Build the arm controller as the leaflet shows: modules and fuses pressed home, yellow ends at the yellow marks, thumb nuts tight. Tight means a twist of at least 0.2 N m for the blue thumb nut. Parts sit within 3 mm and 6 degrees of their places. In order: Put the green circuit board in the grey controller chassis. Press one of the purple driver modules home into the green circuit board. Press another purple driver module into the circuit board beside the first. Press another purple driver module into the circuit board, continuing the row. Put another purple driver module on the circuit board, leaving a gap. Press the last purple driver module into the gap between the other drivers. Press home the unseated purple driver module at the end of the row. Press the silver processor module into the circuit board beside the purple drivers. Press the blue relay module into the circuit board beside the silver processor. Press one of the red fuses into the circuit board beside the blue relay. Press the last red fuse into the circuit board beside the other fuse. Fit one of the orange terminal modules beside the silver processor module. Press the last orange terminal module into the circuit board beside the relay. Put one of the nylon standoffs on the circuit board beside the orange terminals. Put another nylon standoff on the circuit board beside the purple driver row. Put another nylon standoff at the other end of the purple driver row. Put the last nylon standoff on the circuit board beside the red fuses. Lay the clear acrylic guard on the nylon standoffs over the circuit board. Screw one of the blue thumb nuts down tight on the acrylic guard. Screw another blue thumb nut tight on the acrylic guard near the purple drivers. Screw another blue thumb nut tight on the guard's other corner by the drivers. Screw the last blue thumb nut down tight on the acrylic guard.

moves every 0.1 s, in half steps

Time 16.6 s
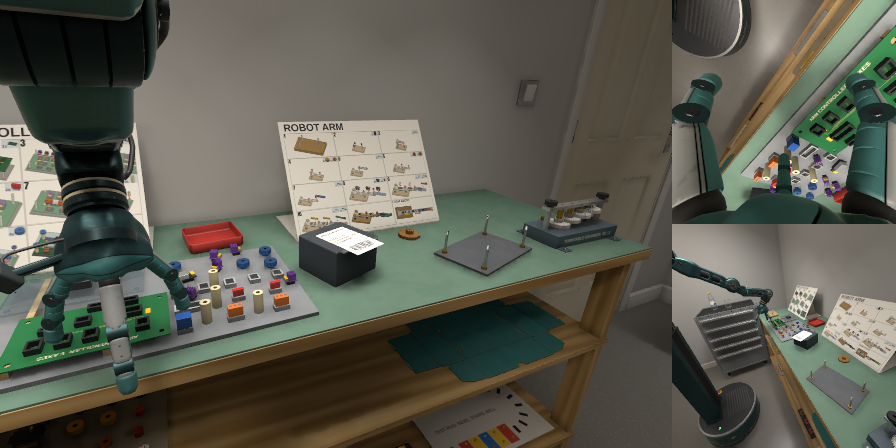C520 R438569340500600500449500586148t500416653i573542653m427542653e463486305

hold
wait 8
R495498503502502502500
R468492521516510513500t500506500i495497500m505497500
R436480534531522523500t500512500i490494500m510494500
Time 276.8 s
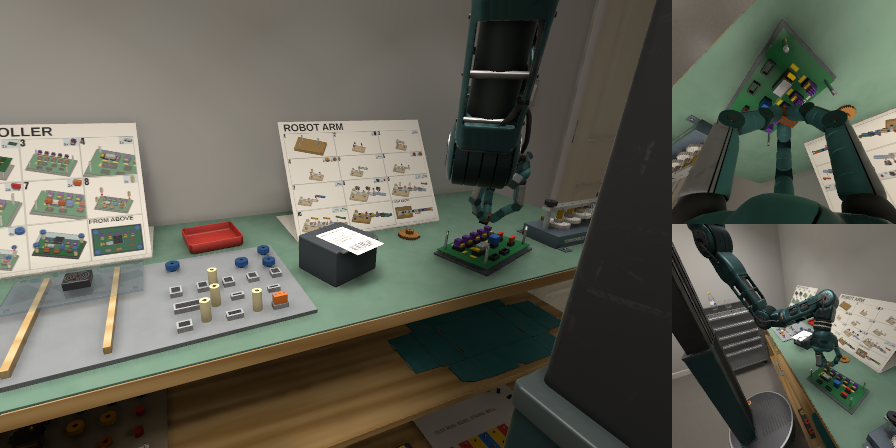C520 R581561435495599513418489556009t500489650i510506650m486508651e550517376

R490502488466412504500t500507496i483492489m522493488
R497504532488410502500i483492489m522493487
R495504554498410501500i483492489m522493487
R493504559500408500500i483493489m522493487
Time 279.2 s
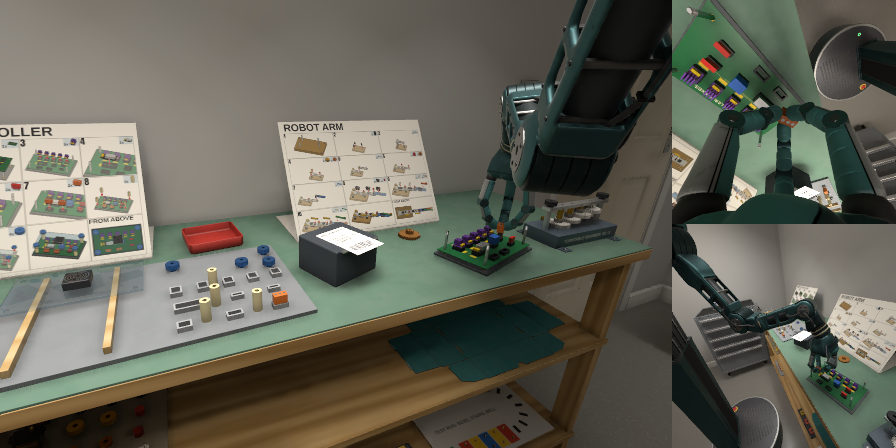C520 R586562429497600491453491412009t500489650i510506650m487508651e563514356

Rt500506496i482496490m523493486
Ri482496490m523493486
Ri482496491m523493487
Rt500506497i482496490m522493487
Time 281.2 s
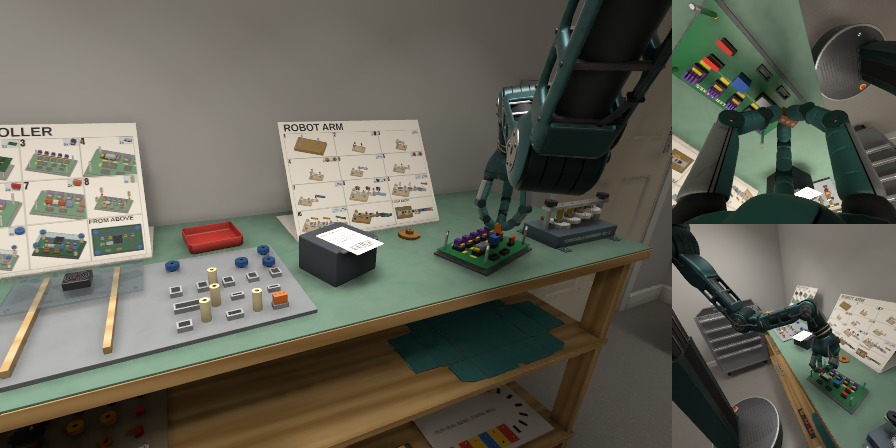C520 R586563430498600491453491412009t500489650i510506650m487508651e563513356

Rt499505497i482498491m524492485 E414500
Rt499505497i482498491m523492485 E448500
Rt499505498i482498491m523492486
Rt499505498i482498491m523492486
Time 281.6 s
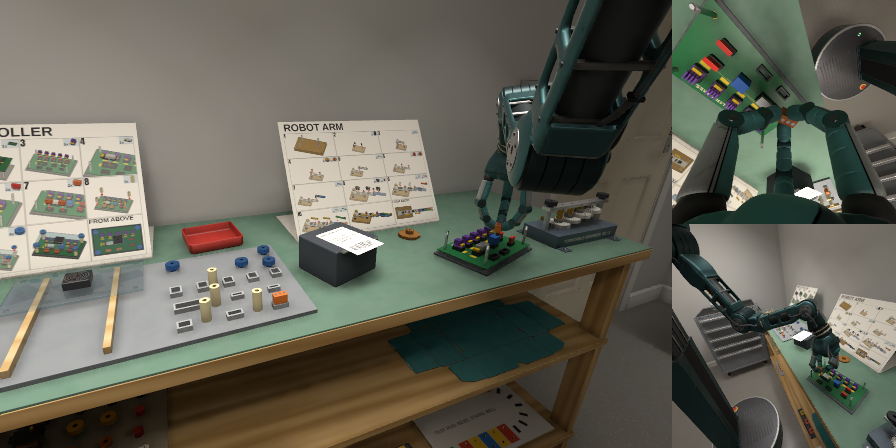C520 R586563430498600491453491412009t500489650i511506650m487508651e563513356

Rt499505498i482498491m523492486
Rt499505497i482498491m523492486
Rt499505497i482499491m523492486
Rt499505498i482499491m523492486
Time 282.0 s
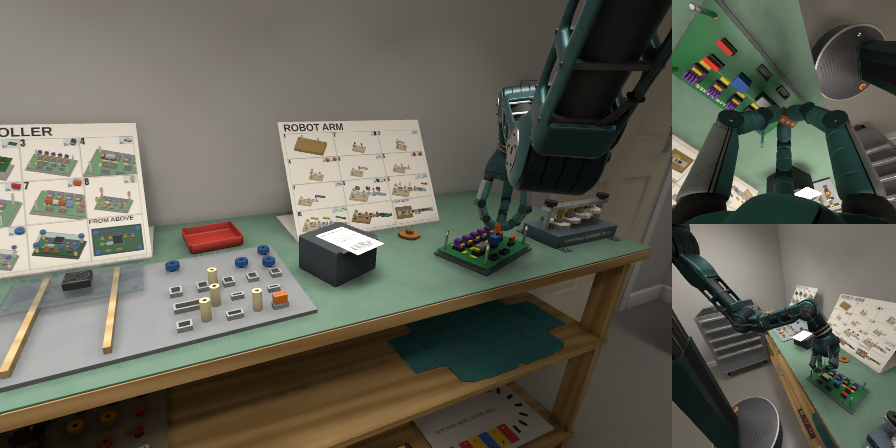C520 R586563430498600491453491412009t500489650i511506650m487508651e563513356

R500500500500502500500t499505498i482499491m523492486
R502506498503512504500t499505498i482499491m523492486
R501516496505524507500t499505498i482499491m523492486
R505534495508538509500t499505498i482499492m523492486
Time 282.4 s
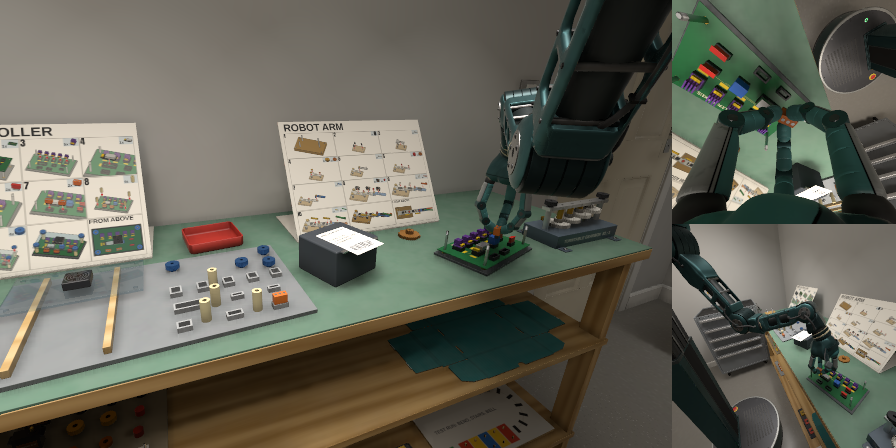C520 R586565429493600494442491419009t500489650i511506650m487508651e563514355

R508548497508546511500t499505498i482499492m523492486
R508544497505534507500t499505498i482499492m523492486
R504528499502514502500t499505497i482499491m524492485
R500514500502504500500t499505497i482499491m524491485
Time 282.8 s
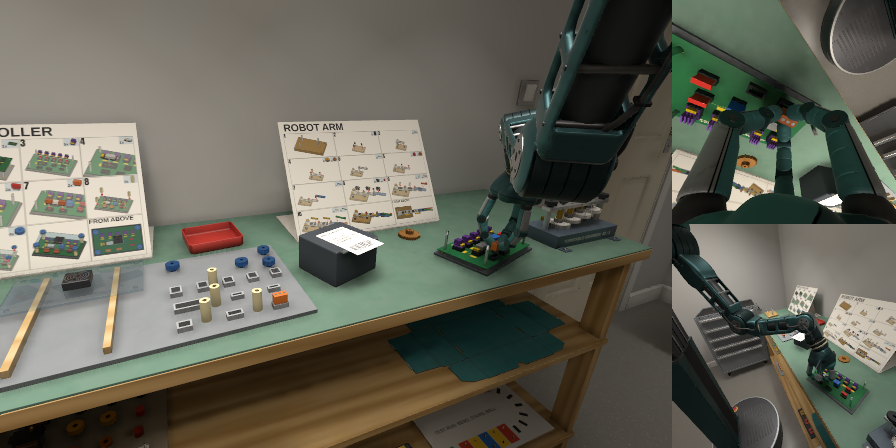C520 R587573429488599499427491432009t500489650i511506650m487508651e563515354

Rt499505497i482499491m524492485
Rt499504498i482499492m523492486
Rt499504498i482499492m523492486
Rt499504498i482499491m523492485
R500502500502500500500t499504498i482499492m524492485
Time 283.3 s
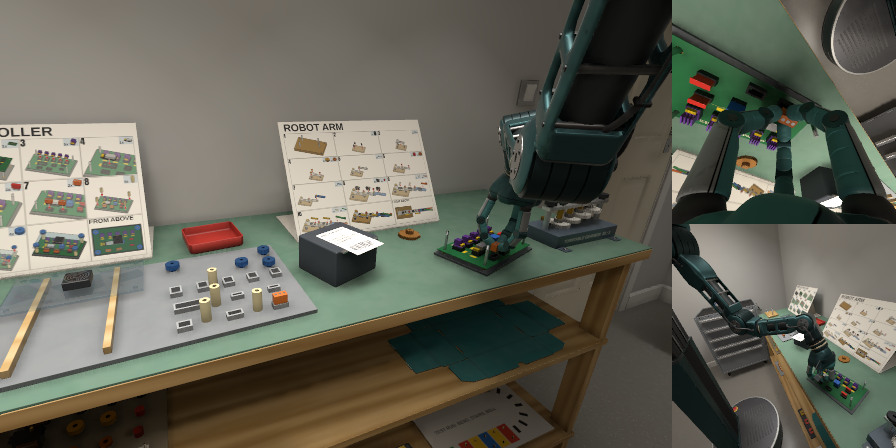C520 R587573429488599500427491432009t500489650i511506650m487508651e563515353

R500504502504500499500t499504498i482499492m524492485
R500508500t499505498i482499492m523492486
R500510500t499504498i482499492m523492486
R500510500t499504498i482499491m523492485
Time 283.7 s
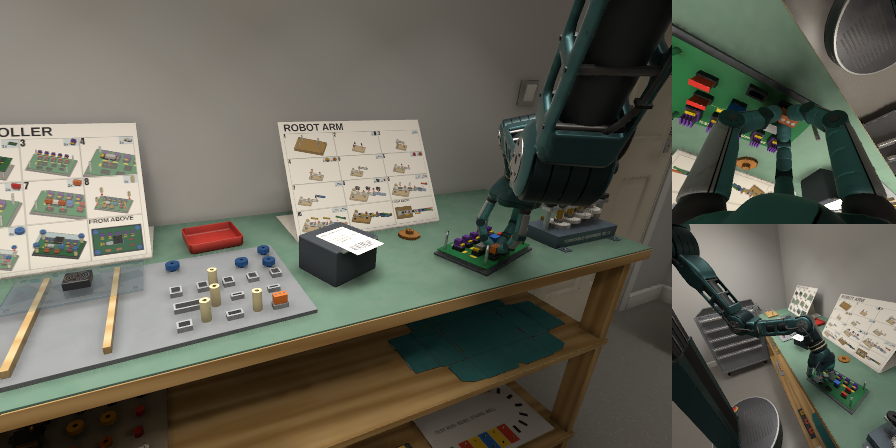C520 R587575429489599502427493432009t500489650i511506650m487507651e563516353

R500512500t499504498i482499492m524492485
R500516500t499504498i482499492m523492486
R498518500t499504498i482499491m523492486
R498518500t499504498i482499491m522493486
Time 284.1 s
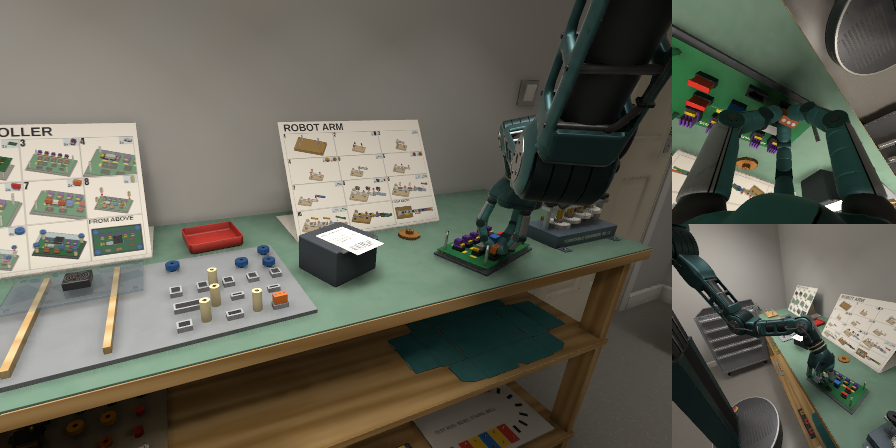C520 R587575429489599502427493432009t500489650i511506650m488507650e563515353

Rt499504499i482498492m522493487
Rt499504498i482498492m522493487
Rt499504498i482498492m522493487
Rt499504498i482498492m522493488
R498516502t499504499i482498492m522493488
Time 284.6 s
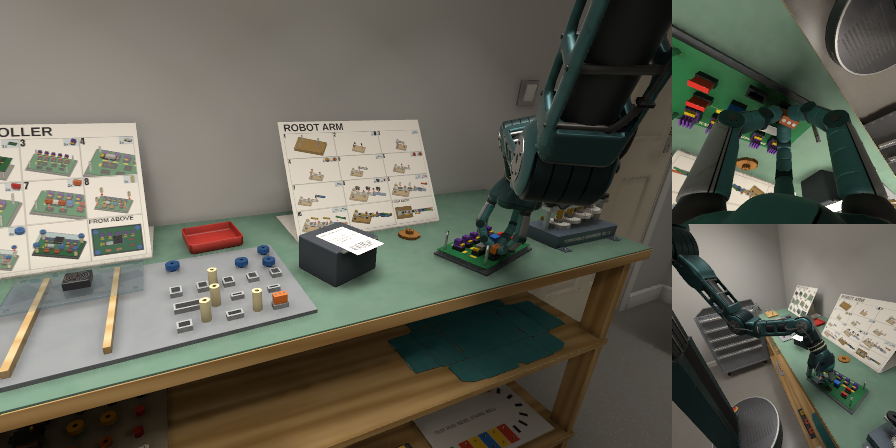C520 R587575429489599502427493432009t500489650i511507650m488507649e563515353

R497516505t499504499i482498492m522493488
R497518505t499504498i482498492m522493488
R496520503t498504498i482498492m522493488
R496524503t500509494i484491491m516491491
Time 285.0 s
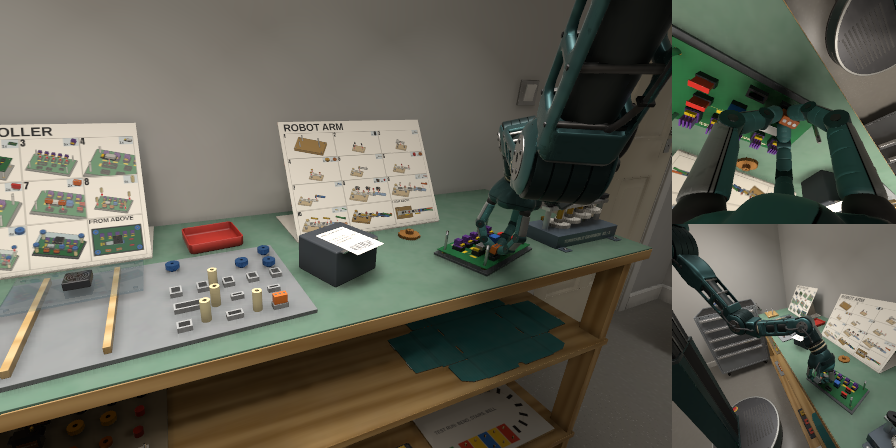C520 R587576429489599502427494432009t500490650i512507649m488507649e563515353

R496526503
R496528503
R494528503
R494526499t500506498
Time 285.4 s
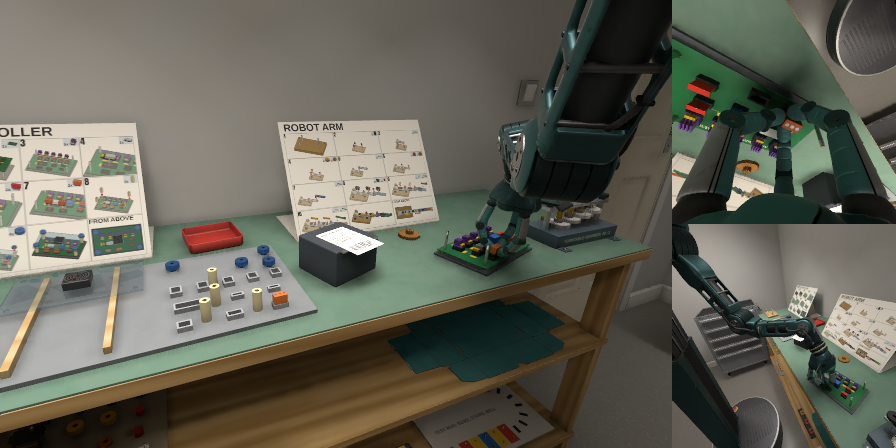C520 R588577430489599503427494432006t500493647i512507649m488507649e563515354

R493524497t500505498m516491492
hold
R496524499
R495520497
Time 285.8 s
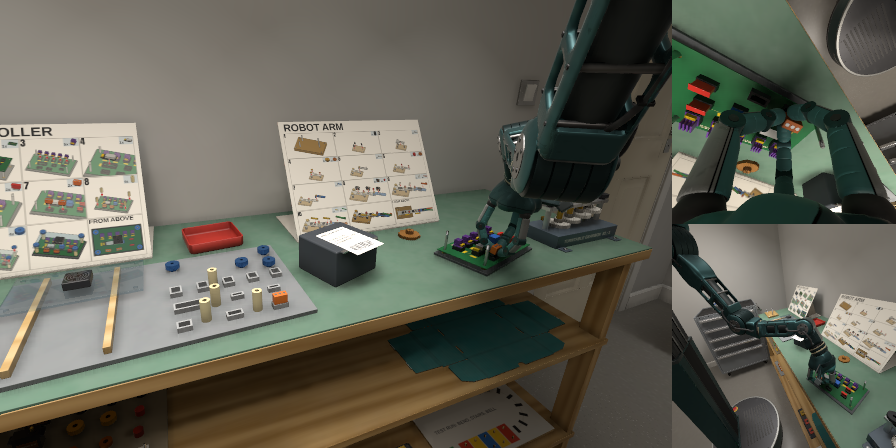C520 R588577430489599503427494432006t500493647i512507650m488507649e563515354

R493514497
R493508497
R495502497
R495498495
